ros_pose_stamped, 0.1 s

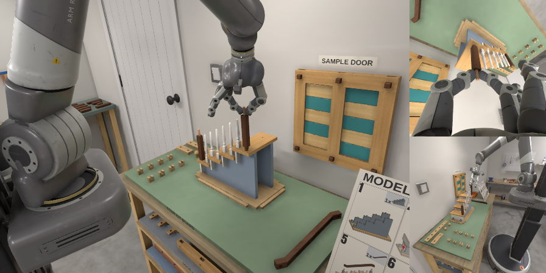R 579 90 371, 20 31 -93, -66 75 11, 2, tips 0 -15 176, 30 95 176, 0 10 178, -30 95 176. Base. Camera 93 -557 647, 43 81 -41, 86 -50 -11
pose: {position: {x: 0.5785, y: 0.0900, z: 0.3712}, orientation: {x: -0.338, y: 0.922, z: 0.113, w: 0.150}}
gripper: {position: 0.0024}
thumb: {thumb_x: 0.0000, thumb_y: -0.0155, thumb_z: 0.1757}
index: {index_x: 0.0303, index_y: 0.0951, index_z: 0.1760}
middle: {middle_x: 0.0000, middle_y: 0.0102, middle_z: 0.1779}
ring: {ring_x: -0.0303, ring_y: 0.0951, ring_z: 0.1760}
base: {forward: 0.0000, left: 0.0000, turn_left: 0.000}

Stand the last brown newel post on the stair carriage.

pose: {position: {x: 0.5797, y: 0.0901, z: 0.3703}, orientation: {x: -0.342, y: 0.920, z: 0.117, w: 0.151}}
gripper: {position: 0.0000}
thumb: {thumb_x: 0.0000, thumb_y: -0.0049, thumb_z: 0.1717}
index: {index_x: 0.0303, index_y: 0.0956, index_z: 0.1755}
middle: {middle_x: 0.0000, middle_y: -0.0076, middle_z: 0.1691}
ring: {ring_x: -0.0303, ring_y: 0.0956, ring_z: 0.1755}
